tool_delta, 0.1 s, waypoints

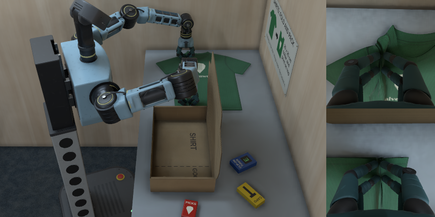R 102 1208 1417, 0 100 0, -100 0 1, 3, tips 19 -12 128, 19 7 127, -19 9 128, -19 -9 128. L 107 1208 1806, 0 100 0, 100 0 -1, 4, tips 19 12 129, 19 -8 127, -19 -9 127, -19 9 127. Base. Camera 1222, -1 66 75, 100 1 0

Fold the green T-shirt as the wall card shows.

R500500504500500500505t500499501i500505502m500501501r500499501 L500500504500500501504t500501501i500498502m500498501r500502502 B500500500
